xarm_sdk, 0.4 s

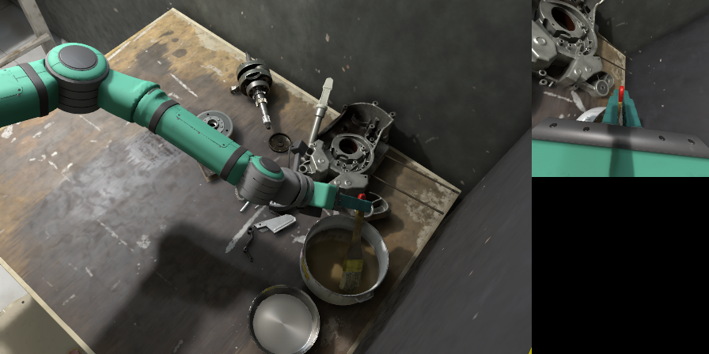R 729 -577 115, 60 -60 -53, -8 -71 70, 9. Camera 233 -656 983, 41 29 -87, 63 -78 4
arm.set_servo_cartesian([728.8, -577.4, 115.3, 127.2, -28.0, 25.7])
arm.set_gripper_position(60)

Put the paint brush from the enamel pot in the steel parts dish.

arm.set_servo_cartesian([726.2, -578.3, 168.2, 127.6, -28.5, 25.3])
arm.set_gripper_position(1)
